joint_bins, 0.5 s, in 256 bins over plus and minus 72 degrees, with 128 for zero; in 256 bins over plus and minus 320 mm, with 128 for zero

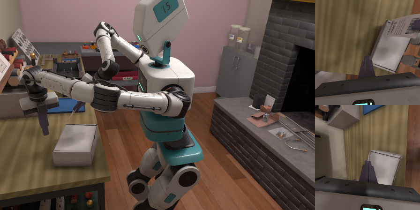R joints 127 10 -106 117 -97 82 24, 448 -21 1006, 61 -11 -78, -78 12 -62, 0. L joints 107 21 -102 63 113 -88 -28, 569 118 972, -2 -13 -99, -93 -36 7, 0. Torso joints 305. Base. Camera 378 1107 1559, -25 -87 -43, -97 24 7

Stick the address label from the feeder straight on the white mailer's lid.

120 105 124 123 121 128 148 0 128 128 128 128 128 128 128 0 129 128 128 128
